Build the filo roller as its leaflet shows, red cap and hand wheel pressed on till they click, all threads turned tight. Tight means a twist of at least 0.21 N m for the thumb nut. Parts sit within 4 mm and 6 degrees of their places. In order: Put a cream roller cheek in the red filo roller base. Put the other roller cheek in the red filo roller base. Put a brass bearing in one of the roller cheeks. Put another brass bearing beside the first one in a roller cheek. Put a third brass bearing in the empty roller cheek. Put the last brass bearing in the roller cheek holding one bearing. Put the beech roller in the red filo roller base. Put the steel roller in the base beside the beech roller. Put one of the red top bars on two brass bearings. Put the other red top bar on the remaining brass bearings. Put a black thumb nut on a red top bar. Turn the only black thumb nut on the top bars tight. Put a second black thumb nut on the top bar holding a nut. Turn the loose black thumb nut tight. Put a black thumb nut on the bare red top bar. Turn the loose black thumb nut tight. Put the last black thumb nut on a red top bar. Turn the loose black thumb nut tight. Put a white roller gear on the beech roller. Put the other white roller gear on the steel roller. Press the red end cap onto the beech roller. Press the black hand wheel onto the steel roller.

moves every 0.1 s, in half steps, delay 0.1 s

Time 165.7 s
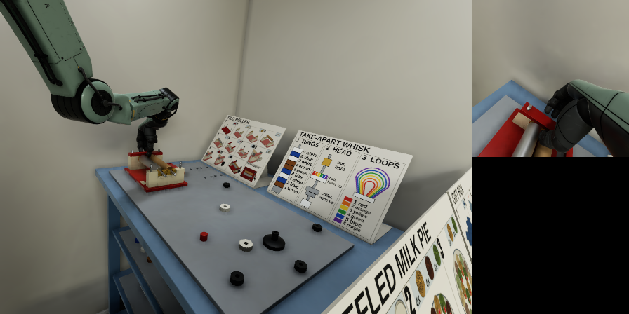C514 R414562490497600501435497576038t520526648i531583650m508583650r487549579e416508387

R500470500
R508460502500510500500t500502500
R517460506500526502500
R528468510498542502500
R540474515498556500500
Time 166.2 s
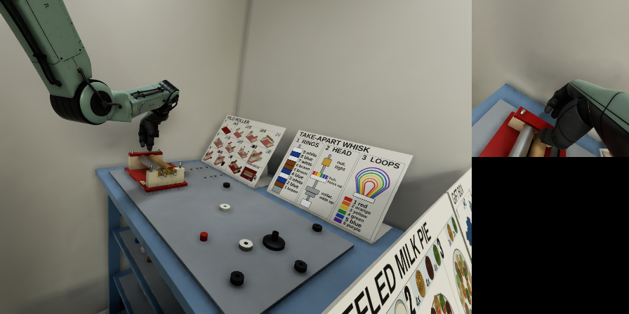C514 R416555491497600502442497582034t520530649i531583650m508583650r487549580e416509386

R546480516498564498500
R548486517498568498500
R547500519498570498500
R549518519498570498500
R547538519498568498500
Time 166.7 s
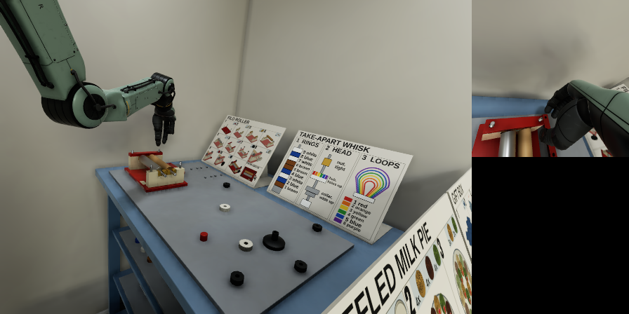C514 R428551495498600501499499600034t520530649i531583650m508583650r487549580e414510383

R545550518501564496500
R543556518501562496500
R543556518499562496500
R540550515498558498500
R528538510500544498500
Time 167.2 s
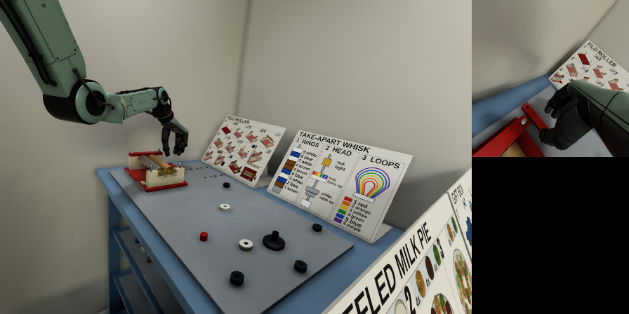C514 R441564500499600500557501582034t520530649i531583650m508583650r487549580e412508388

R519526506501528496500
hold
hold
hold
hold
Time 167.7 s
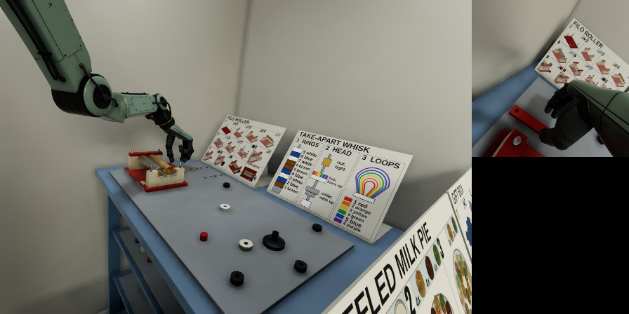C514 R445569501500600500574500567034t520530649i531583650m508583650r487549580e412505393

R500514500t500498500i500502500m500502500
R500526500498502500500
R500534500
R500538500500500500500
R500536500
